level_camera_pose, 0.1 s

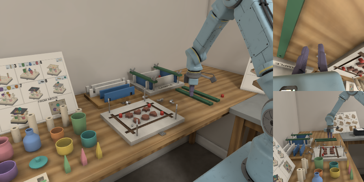R 271 387 882, 0 100 0, -16 0 -99, 26. Camera 1251, 0 39 92, 100 1 0
R568597471500600500484500401026

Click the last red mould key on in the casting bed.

R581596476500600500483500401026
